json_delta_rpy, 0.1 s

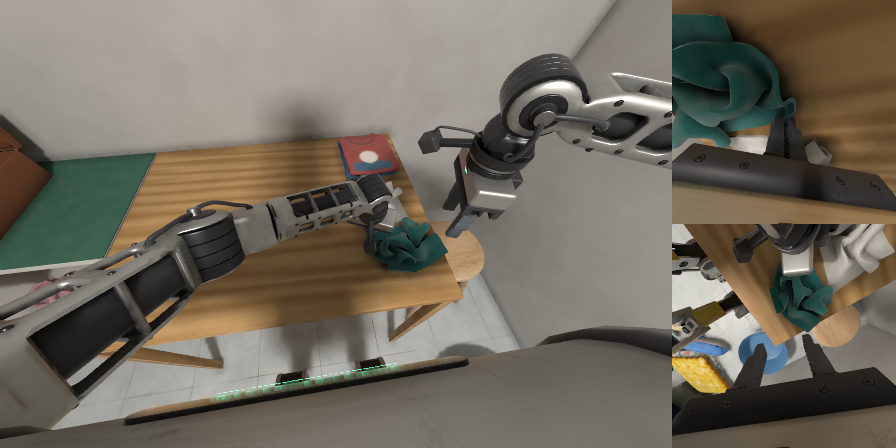R 320 -251 219, 0 0 -100, 94 -33 0, 51. L 437 -155 21, 21 -17 -96, 48 88 -5, 3. Base. Head -8 55. Camera 111 -11 542, 57 -8 -82, -14 -99 0

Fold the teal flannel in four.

{"left": {"position": {"x": -0.8, "y": 6.4, "z": 6.6}, "rotation": {"roll": 0.0, "pitch": 0.2, "yaw": 0.3}, "grip": 0.00}}
